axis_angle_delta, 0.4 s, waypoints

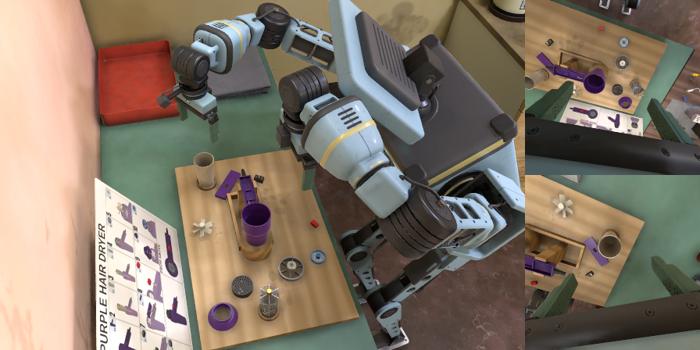R 587 -260 255, 0 -1 -100, 50 -87 1, 110. L 429 56 390, 0 0 -100, 0 100 0, 110. Base. Camera 711 700 1183, -20 -61 -76, -95 30 0

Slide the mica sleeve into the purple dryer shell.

right position: 0.0 0.4 -6.2; rotation: 0.01 0.05 1.00 6.5; gripper: 5.6
left position: 0.0 0.0 0.0
base: 0.0 0.0 0.0
